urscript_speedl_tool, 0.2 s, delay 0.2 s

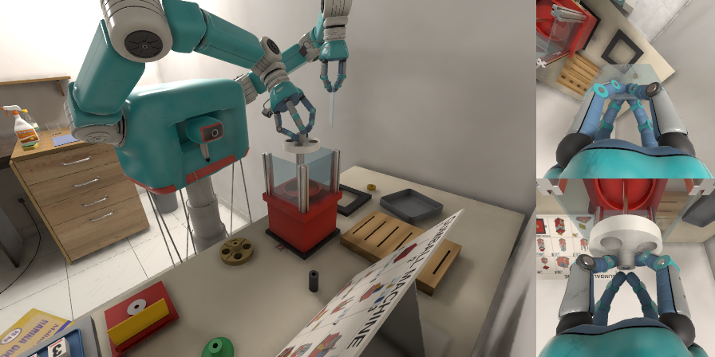R 74 170 577, 40 79 -46, 90 -43 4, 18, tips 0 -21 122, 22 0 122, 0 10 117, -8 0 117. L 189 100 783, 0 100 0, -59 0 81, 2, tips 0 8 121, 8 0 122, 0 -7 122, -7 0 122. Base. Camera 484, -3 45 89, 100 7 0

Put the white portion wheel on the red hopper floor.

speedl(in_tool([0.011, -0.009, 0.014, 0.00, 0.00, 0.00]), a=5) # right
rq_move(250) # right
set_thumb([0.000, 0.000, 0.000]) # right
set_index([0.000, 0.000, 0.000]) # right
set_middle([0.000, 0.000, 0.000]) # right
set_ring([0.000, 0.000, 0.000]) # right
speedl(in_tool([0.000, 0.000, 0.000, 0.00, 0.00, 0.00]), a=5) # left
rq_move(255) # left
set_thumb([0.000, 0.000, 0.000]) # left
set_index([0.000, 0.000, 0.000]) # left
set_middle([0.000, 0.000, 0.000]) # left
set_ring([0.000, 0.000, 0.000]) # left
set_base([0.000, 0.000, 0.00])
